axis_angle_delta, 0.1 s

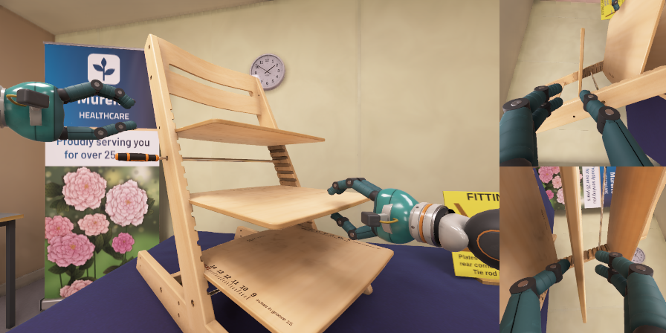R 633 -217 294, 91 42 2, -2 -1 100, 36, tips 0 -28 145, 12 26 146, -12 26 146. L 605 218 459, 65 -76 0, 1 1 -100, 24, tips 0 4 152, 12 -38 147, -12 -38 147. Base. Head -3 0. Camera 198 -4 374, 100 -5 0, -5 -100 0

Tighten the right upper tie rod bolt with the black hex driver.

right gripper: 3.3; thumb: 0.0 0.3 0.0; index: 0.0 -0.4 0.0; middle: 0.0 -0.3 0.0
left position: 0.0 0.0 0.0; gripper: 2.4; index: 0.0 0.0 0.0; middle: 0.0 0.0 0.0
base: 0.0 0.0 0.0
